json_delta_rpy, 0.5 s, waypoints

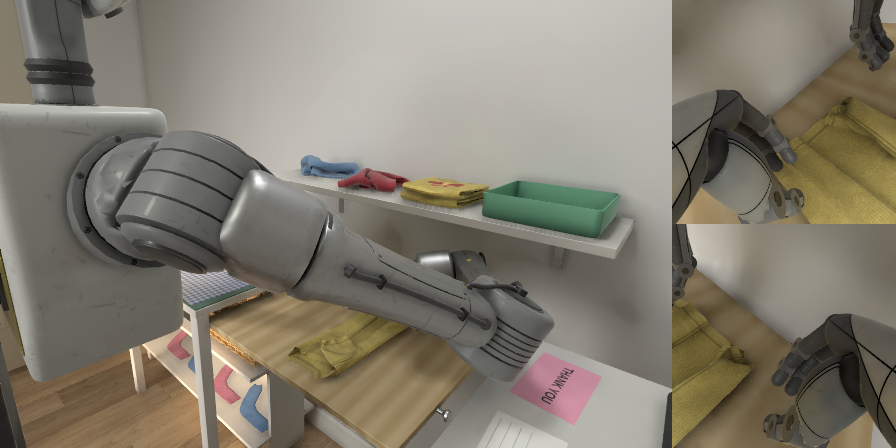R 726 -124 781, 0 14 -99, 97 25 4, 28, tips 15 28 134, 25 73 135, 6 73 135, -11 74 131. L 712 58 777, -1 -14 -99, -97 26 -3, 26, tips 15 -30 134, 25 -71 135, 6 -72 135, -11 -74 131. Base. Camera -69 -563 1299, 70 66 -29, 69 -72 2

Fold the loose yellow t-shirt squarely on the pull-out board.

{"right": {"position": {"x": 21.6, "y": 66.6, "z": -5.9}, "rotation": {"roll": 0.0, "pitch": -0.1, "yaw": 0.0}, "grip": 0.28, "thumb": {"thumb_x": -0.5, "thumb_y": 0.2, "thumb_z": 0.2}, "index": {"index_x": 0.1, "index_y": 0.2, "index_z": 0.0}, "middle": {"middle_x": 0.0, "middle_y": 0.5, "middle_z": 0.3}, "ring": {"ring_x": 0.0, "ring_y": 0.1, "ring_z": 0.0}}, "left": {"position": {"x": 35.2, "y": -5.9, "z": -1.3}, "rotation": {"roll": 0.0, "pitch": -0.2, "yaw": 0.0}, "grip": 0.28, "thumb": {"thumb_x": 0.0, "thumb_y": 1.0, "thumb_z": 0.0}, "index": {"index_x": 0.0, "index_y": -2.4, "index_z": 0.3}, "middle": {"middle_x": 0.0, "middle_y": -1.0, "middle_z": 0.0}, "ring": {"ring_x": 0.0, "ring_y": 0.1, "ring_z": 0.0}}, "base": {"forward": -0.1, "left": 0.0, "turn_left": 0.0}}
